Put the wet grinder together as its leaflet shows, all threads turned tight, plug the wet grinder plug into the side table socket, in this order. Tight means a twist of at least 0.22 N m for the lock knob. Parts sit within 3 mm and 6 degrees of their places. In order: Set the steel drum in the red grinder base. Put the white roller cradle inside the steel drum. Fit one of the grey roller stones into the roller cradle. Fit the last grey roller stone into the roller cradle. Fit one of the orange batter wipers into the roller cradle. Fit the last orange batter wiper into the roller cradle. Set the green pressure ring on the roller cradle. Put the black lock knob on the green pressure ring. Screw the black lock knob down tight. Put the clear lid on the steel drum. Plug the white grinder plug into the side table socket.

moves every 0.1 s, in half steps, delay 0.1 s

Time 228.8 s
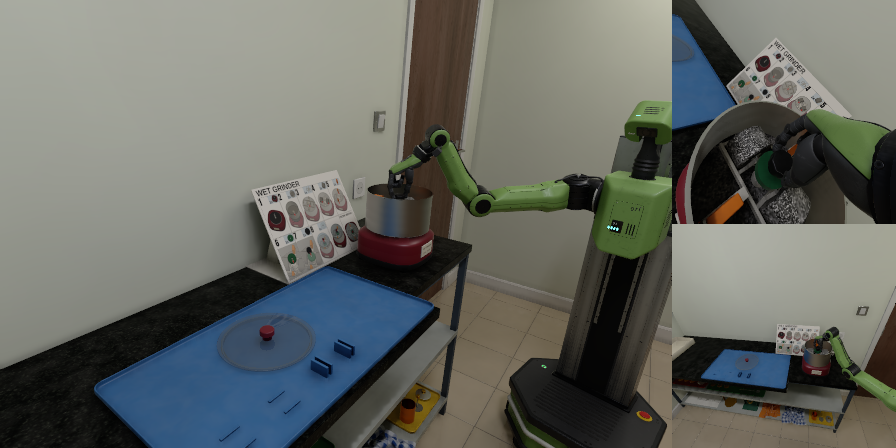C519 R557585578500600500401500516012t500527625i530565626m506544570r490541562e628591589

Rt515511497i491490496
R502500500t514513497i492489497
Rt513514497i494488497
Rt510515496i496487497
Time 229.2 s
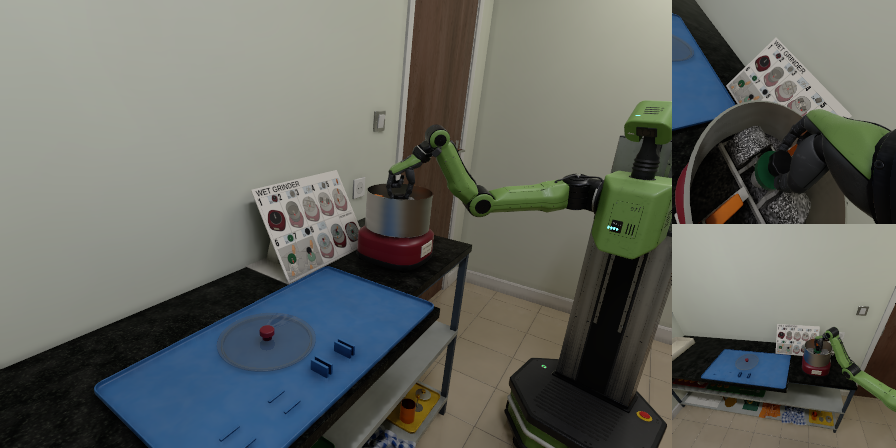C519 R557585578500600500401500516020t510523625i519570626m506544570r490541562e628591589

Rt504499499i497502500
Rt501496499i498505500
Rt499496500i501505500
Rt493498500i507502500
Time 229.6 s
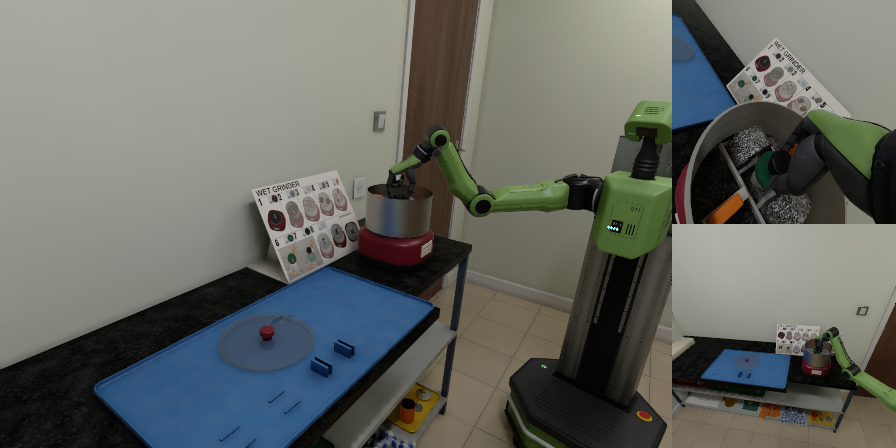C519 R557585578500600500401500516023t515520624i515573626m506544570r490541562e628591589

Rt485503500i515497500
Rt481508500i518492500
Rt486510500i513491500
Rt495511500i504490499
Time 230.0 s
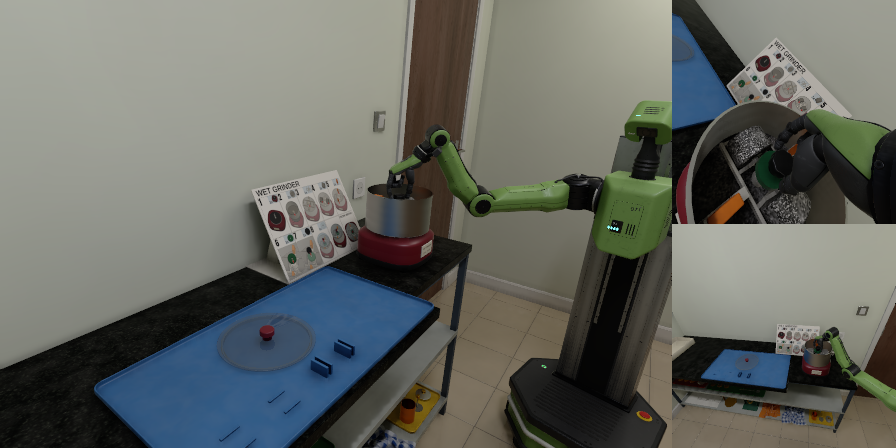C519 R557585578500600500401500516020t497523625i532570626m506544570r490541562e628591589

Rt506513500i496488498
Rt511515499i492486496
Rt513509500i493490497
hold
